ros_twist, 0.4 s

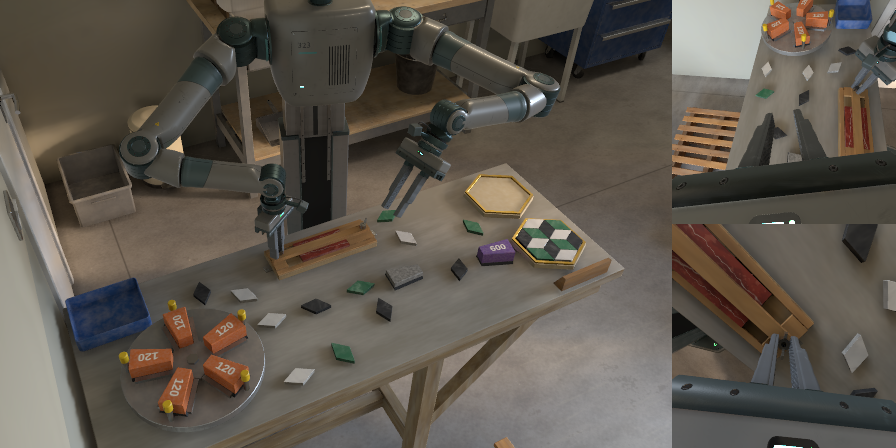R 464 -191 910, 0 0 -100, 80 -60 0, 18. L 611 96 1162, 33 -56 -76, -86 -52 1, 32. Base. Camera 1793 -266 2235, -72 13 -68, 17 99 1

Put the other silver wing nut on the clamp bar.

right_twist: {linear: {x: -0.001, y: 0.002, z: -0.004}, angular: {x: 0.00, y: 0.01, z: -0.51}}
right_gripper: {position: 0.009}
left_twist: {linear: {x: -0.001, y: 0.000, z: 0.000}, angular: {x: 0.00, y: 0.00, z: 0.00}}
left_gripper: {position: 0.032}
cmd_vel: {linear: {x: 0.000, y: 0.000}, angular: {z: 0.000}}
